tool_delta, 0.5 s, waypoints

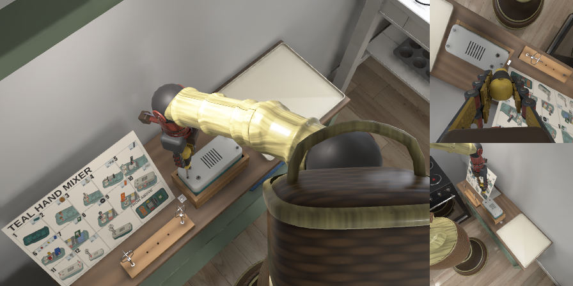R -89 1137 478, 3 100 -1, -31 0 -95, 31. Base. Camera 1439, -1 91 41, 100 1 0

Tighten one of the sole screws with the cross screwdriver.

R502501492504499419491 B500500500
